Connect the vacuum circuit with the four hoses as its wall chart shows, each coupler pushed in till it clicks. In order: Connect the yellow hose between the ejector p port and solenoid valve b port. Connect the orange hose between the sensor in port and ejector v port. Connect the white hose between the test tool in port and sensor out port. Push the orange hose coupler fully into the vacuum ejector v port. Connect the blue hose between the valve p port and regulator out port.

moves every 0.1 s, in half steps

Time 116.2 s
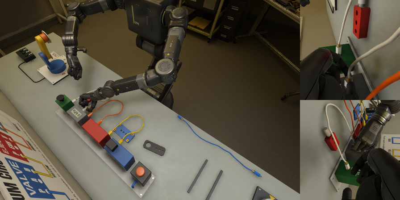C555 R377674412455571445577500437016t517525607i517568608m506543574r490540566l479539560e370630529 L403689364454565439580500439002t519464606i519440608m506455563r490457555l478459551e517632384

hold
hold
L502496486
L501498484
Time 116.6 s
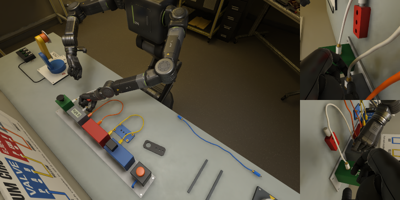C555 R377674412455571445577500437016t517525607i517568608m506543574r490540566l479539560e370630529 L403689364453565440579500439002t519464606i519440608m506455563r490457555l478459551e517631384

L499498480
L498498479
L499498476
L499498476
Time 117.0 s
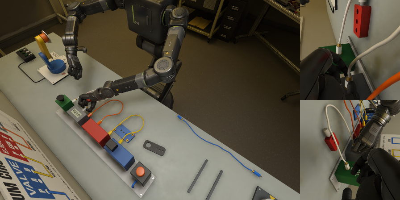C555 R377674413455571445577500437016t517525607i517568608m506543574r490540566l479539560e370630529 L402689364453565440579501439002t521464606i519440608m506455563r490457555l478459551e515630384

L498498474e488480499
L499498476
L500496478
L501498481
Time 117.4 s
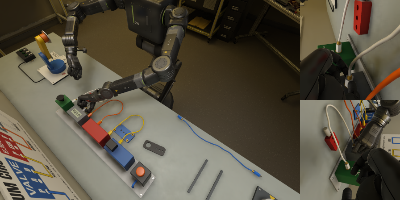C555 R377674412455571445577500437016t517525607i517568608m506543574r490540566l479539560e370630528 L401689362453564440579500439001t521464606i518440608m506455563r490457555l478459551e514628384

hold
hold
hold
L503500489
L504502495
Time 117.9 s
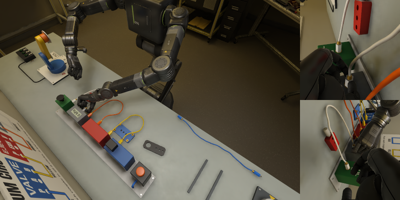C555 R377674413455571445577500437016t517525607i517568608m506543574r490540566l479539560e370630528 L401689362453564439579500439001t521464606i518440608m506455563r490457555l478459551e514628384

L505502502
L506504503
L505504504
hold
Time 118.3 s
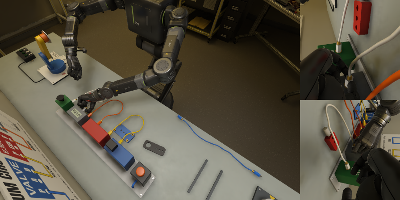C555 R377675412455571445577500437016t517525607i517568608m506543574r490540566l479539560e370630528 L401689362453564439580501440001t520464606i518440609m506455563r490457555l478459551e515631384

hold
Li505523483
hold
L503498501500500500500
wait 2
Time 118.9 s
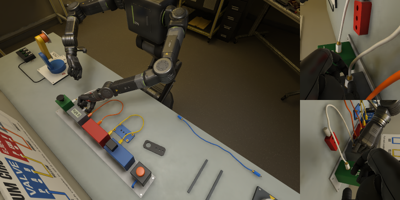C555 R377675412455571445577500437016t517525607i517568608m506543574r490540566l479539560e370630529 L401689363453564439580500440001t521464606i518440609m506455563r490457555l478459551e515631384

hold
R499496503499510498500 L504500503t500486492i503515491
R496496505500520496500 L503502505t500497499i500503499
R493498508501534493500 L503502505t500501500i500499500
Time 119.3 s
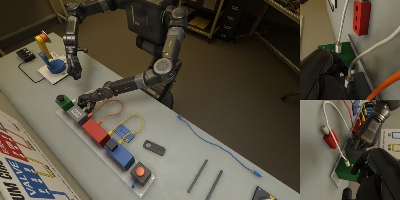C555 R376674413453571448574499432016t517525607i517568608m506543574r490540566l479539560e370630529 L401689363453564439580500440002t520464606i518440609m506455563r490457555l478459551e515631384

R491498509503544492500 Lt500502500i500498500
R487498509503552492500 L500498504t501502500i500497500
R484496508502554490500 Lt501502500i500497500
R484496508502554490500 Lt500505500i500496499m500501503r500502502l501501502
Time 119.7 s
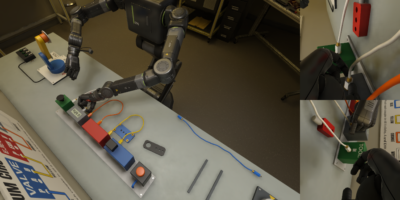C555 R373675415443576468545496411016t517525607i517568608m506543574r490540566l479539560e372636528 L401690363454564439580500440007t520468607i518436609m506455563r490457556l478459551e515631384

R484496508500554491500 L502494504t498506500m500502507r500501504l500501503
R486496507500554491500 L503476505t497505500m500502507r500502507l501503504
R484496508502554490500 L510458506502498499500m500501507l501501505
R484494508502552490500 L521446505504490498500t498501500m500500505r500500504
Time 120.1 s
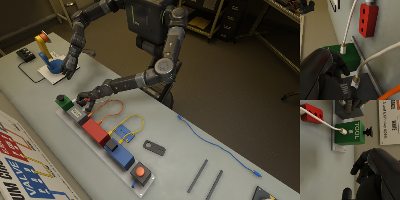C555 R369674417441580489511495401016t517525607i517568608m506543574r490540566l479539560e374641523 L402685364454565439580500440012t518473607i518434608m506457572r490459563l478461556e516630384

R484496508502552490500 L535448502506482499500t499499500r500500502l501500503
R484498508502552490500 L547462496509466500500t500499500r500500502l500500502
R481498507502554490500e511504452 L557476488513454500500l500500502
R481498507503552492500 L561488484516446501500m500500501
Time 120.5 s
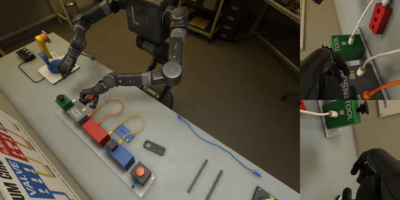C555 R366675420446584510476496403016t517525607i517568608m506543574r490540566l479539560e376643515 L412679363469569435592503461012t517472607i518434608m506457574r490459565l478461559e524634383

R481496507503552492500 L564488480516444501500r500501501
R484496508503546492500 L564488480514444502500
R486496507501536493500 L564486480515446499500
R490496507502526495500 L563488483515446499500i500501500
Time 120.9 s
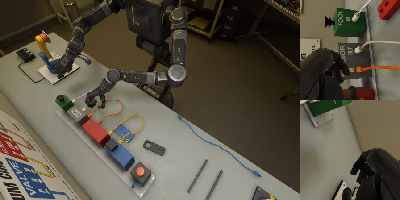C555 R363674422456586524450499413016t517525607i517568608m506543574r490540566l479539560e378644508 L425677359493576436600506496012t517472607i518434608m506457574r490460566l478461559e530640384

R494498505501518497500 L563488483515446499500
R497498504502510499500 L565490482515444499500
R501498502500504500500 L566488479515444499500e504494498
L566488479517444498500
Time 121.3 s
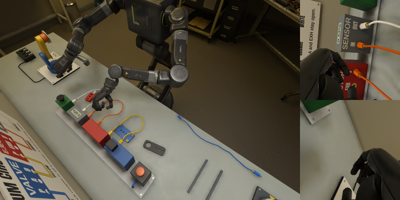C555 R362674422459587528444500417016t517525607i517568608m506543574r490540566l479539560e379644505 L438676355515583446594505533011t517472607i518435608m506457574r490460566l478461559e532641384

R501498502 L562488481515448499500
L553490484513456500500
L539494489509468500500
L523496492506480499500
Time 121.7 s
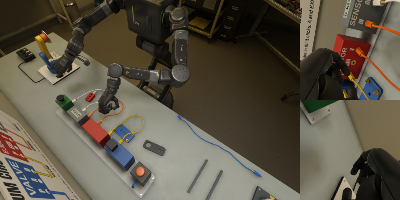C555 R362674422458587528444500417016t517525607i517568608m506543574r490540566l479539560e379644505 L448675352528587459582501557011t517472607i518435608m506457574r490460566l478461559e533640384

hold
hold
hold
hold
L496498502497508499500t500501500i500498500
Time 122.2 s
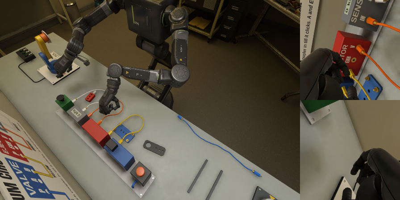C555 R362674422458587528444500417016t517525607i517568608m506543574r490540566l479539560e379644505 L448675352529587460581500559011t517472607i518435608m506457574r490460566l478461559e532640384

L494498501496516500500
L490500498493526499500
L487502498491534500500
L485502497491540500500
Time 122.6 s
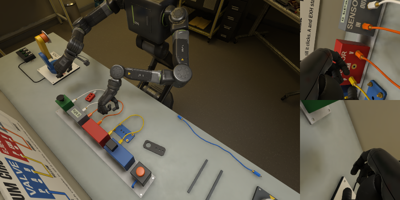C555 R362674422458587528444500417016t517525607i517568608m506543574r490540566l479539560e379644505 L445675351521585451590502543013t517473607i518433608m506457574r490460566l478461559e535639384

L485502497492540502500i499500500
L486502494491540500500
L486502494491540500500
L486502494491540500500
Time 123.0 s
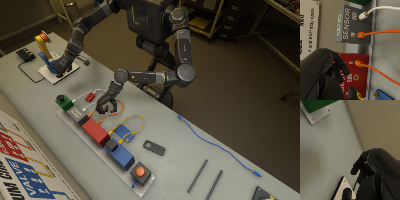C555 R362674422458587528444500417016t517525607i517568608m506543574r490540566l479539560e379644505 L442676350507581442598504518013t517473607i517433608m506457574r490460566l478461559e540639384

L485502497492540502500
L485502497492540502500e518484495
L486502494491538500500e515480494
L486502494491538500500
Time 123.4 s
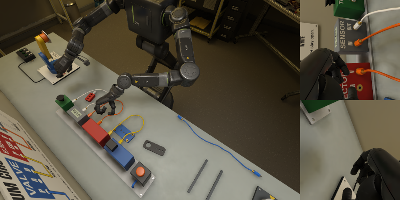C555 R362674422458587528444500417016t517525607i517568608m506543574r490540566l479539560e379644505 L438676348492578438600504491013t517473607i517433608m506457574r490460566l478461559e543636383

L484502495491540500500
L484502495492540502500
L484502495492540502500
L486502494491540500500
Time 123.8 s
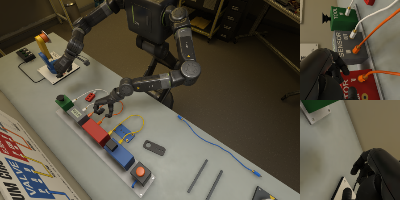C555 R362674422458587528444500417016t517525607i517568608m506543574r490540566l479539560e379644505 L434677347475574438594503465013t517473607i517433608m506457574r490460566l478461559e544632382

L487500493491540500500
L487500493491540500500
L486504494491538500500
L485518492492532502500
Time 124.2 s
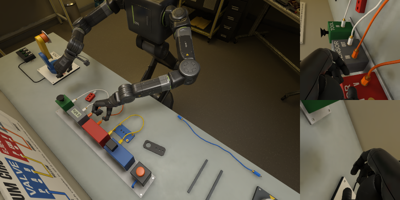C555 R362674422458587528445500417016t517525607i517568608m506543574r490540566l479539560e379644505 L431678345460571442582500443013t517473607i517433608m506457574r490460566l478461559e542629381

L485534492495524503500
L489544492496514502500
L490544494
L494536497e482516505
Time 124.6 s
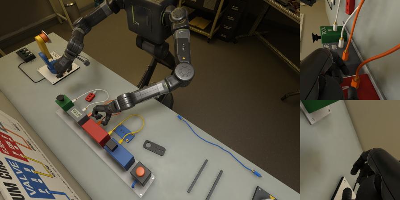C555 R362674422458587528445500417016t517525607i517568608m506543574r490540566l479539560e379644505 L428685343454569445577500436013t517473607i517433608m506457574r490460566l478461559e538636383

L496526497e486510503
L499512498e491504500
Le496504502
hold
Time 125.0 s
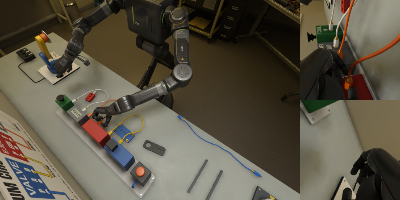C555 R362674422458587528444500417016t517525607i517568608m506543574r490540566l479539560e379644505 L428689343454569444577500436013t517473607i517433608m506457574r490460566l478461559e536638383

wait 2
R501498502 Lt500497500i500503500
Lt500495500i501505500
Li501505500
Li501505500
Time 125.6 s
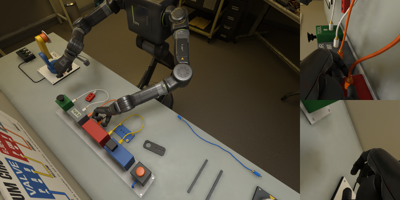C555 R362674422458587528444500417016t517525607i517568608m506543574r490540566l479539560e379644505 L428689343454569444577500436007t517469607i518437608m506457574r490460566l478461559e536637383

Li500505500
Lt500499500i500505500
Lt500499498i500504498
Lt501489494i502511493m500500497r500500498l501500498
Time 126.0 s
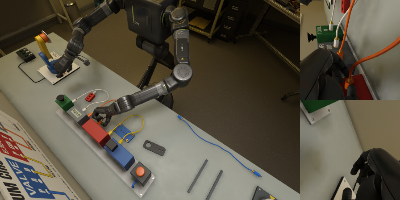C555 R362674422458587528444500417016t517525607i517568608m506543574r490540566l479539560e379644505 L428689343454569444577500436005t517469607i518441609m506457574r490460566l478461559e536637383

Lt502480488i504518486r500500497
Lt503478487i505520485m500500497r500500497l501500497
Li505523484m500500497r500500497
Lt503478488m500500497r500500497l501500498
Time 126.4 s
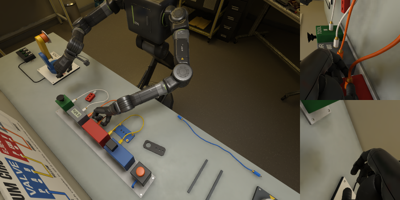C555 R362674422458587528445500417016t517525607i517568608m506543574r490540566l479539560e379644505 L428689343454569445577500436002t517466605i518441608m506457571r490460562l479461556e536638383

Lt503478487m500500497r500500497l501500498
Li505523482m500500497r500500497l500500498
hold
Lm500500497r500499497l500500498
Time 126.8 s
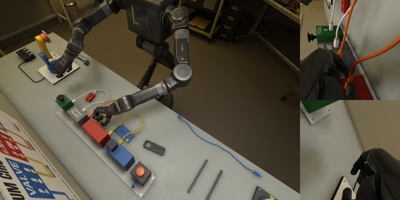C555 R362674422458587528444500417016t517525607i517568608m506543574r490540566l479539560e379644505 L428689343454569445577500436002t517466606i519441609m506457566r490460559l479461553e536638383

hold
hold
L500496500m500499498r500499499l500499499
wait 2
L498496496t504479487m500499499r499499499l500499499
L497494495
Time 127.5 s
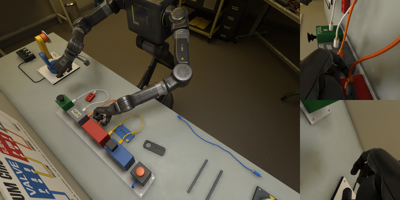C555 R362674422458587528444500417016t517525607i517568608m506543574r490540566l479539560e379644505 L428689343454570445577500436002t517466606i519441609m506455563r490458556l478459551e536638383

L495494491
L494494488
L494494485
L494494485
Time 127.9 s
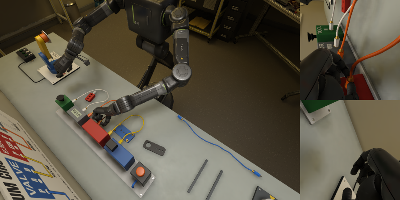C555 R362674422458587528444500417016t517525607i517568608m506543574r490540566l479539560e379644505 L427689342454570445577500436002t519466605i519441609m506455563r490458556l478459551e535638383

hold
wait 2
L494494485
L493494483
L493494483
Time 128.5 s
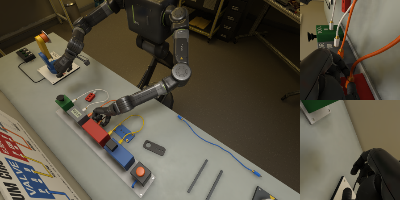C555 R362674422458587528445500417016t517525607i517568608m506543574r490540566l479539560e379644505 L427689342454570445577500436003t520466605i519441608m506455563r490458556l478459551e534638383

L493494481
hold
L492496480
L493496479
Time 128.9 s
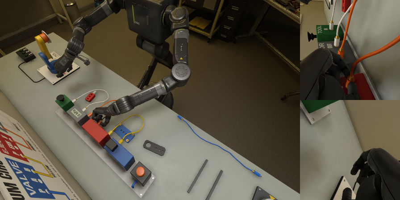C555 R362674423458587527445500417016t517525607i517568608m506543574r490540566l479539560e379644505 L427689342454570445576500436003t521466605i519441608m506455563r490458556l478459551e534638384

L493494479
L493494479
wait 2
L496496484
L499496489
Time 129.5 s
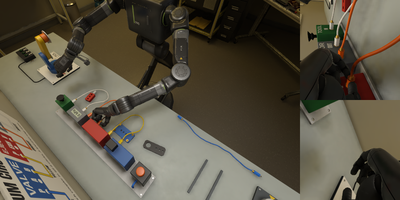C555 R362674423458587528444500417016t517525607i517568608m506543574r490540566l479539560e379644505 L427689342454570445576500436003t521466605i519441608m506455563r490458556l478459551e533638384

L503498496
L504500503
L505500506
L507502510
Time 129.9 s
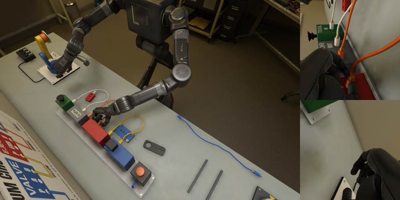C555 R362675422459587528444500417016t517525607i517568608m506543574r490540566l479539560e379644505 L427689342454569444577500436002t521466606i518442608m506455563r490458556l478459551e535638383

L508502511
L509502513t501478486i505522483r500499500l500499500
hold
hold
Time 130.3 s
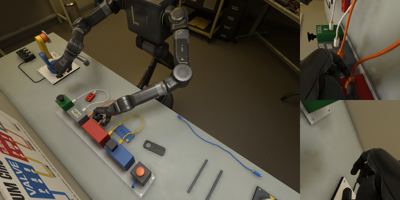C555 R362674422458587528444500417016t517525607i517568608m506543574r490540566l479539560e379644505 L427689343454569444577500437002t518466606i518441609m506455563r490457556l478458551e536638383

hold
hold
hold
hold
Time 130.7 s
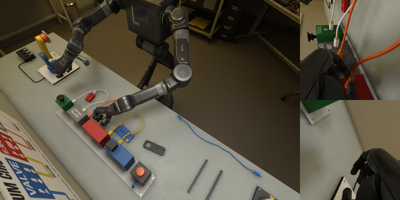C555 R362674422458587528444500417016t517525607i517568608m506543574r490540566l479539560e379644506 L428689343454569444577500437002t518465606i518442609m506455563r490457556l478458551e537638383

hold
hold
hold
hold
hold
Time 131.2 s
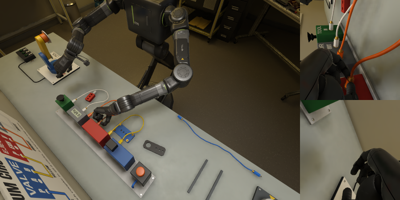C555 R362674422458587528444500417016t517525607i517568608m506543574r490540566l479539560e379644506 L428689343454569444577500437001t518465606i518442609m506455563r490457556l478458551e537638383

hold
L502498504
L499498498
L496496493
L494494488
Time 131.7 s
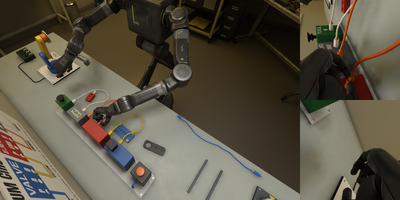C555 R362674422458587528445500417016t517525607i517568608m506543574r490540566l479539560e379644505 L428689343454570445577500436002t518465606i519442608m506455563r490457556l478458551e536638383

L492494484
L493494481
hold
L497496486
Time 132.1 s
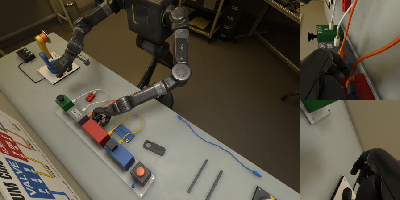C555 R362674422458587528444500417016t517525607i517568608m506543574r490540566l479539560e379644505 L427689342454570445577500436002t520465605i519442608m506455563r490457556l478458551e534639384

L500498491
L501498497
L502500499
L504500503500498500500t502479486i504522485
